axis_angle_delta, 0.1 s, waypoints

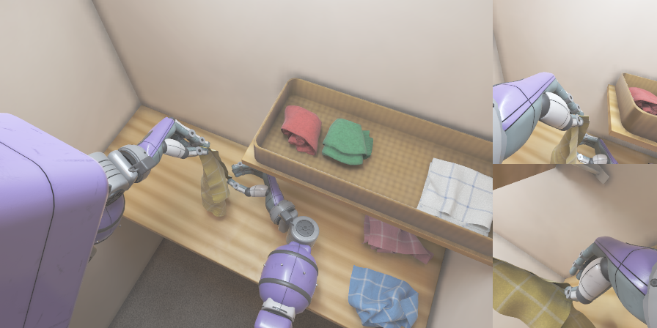R 535 38 932, -16 98 -5, 99 16 0, 22, tips 15 28 124, 21 66 125, 4 65 125, -13 64 122. L 476 64 1136, 43 -56 -71, -84 -53 -9, 0, tips 15 -40 125, 22 -50 126, 4 -48 126, -13 -47 122. Base. Camera 183 -213 1748, 42 26 -87, 44 -90 -5

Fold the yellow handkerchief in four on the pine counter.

right position: -0.3 0.1 0.0; gripper: 1.6; thumb: 0.0 0.3 -0.1; index: 0.0 -0.3 0.0; middle: 0.0 -0.5 0.0; ring: 0.0 -0.3 0.0
left rotation: 0.33 0.00 -0.95 0.3; gripper: 0.0; thumb: 0.2 -2.0 -0.8; index: -0.2 1.2 -0.5; middle: 0.1 0.7 -0.3; ring: 0.0 -0.1 -0.1
base: 0.0 0.0 0.0
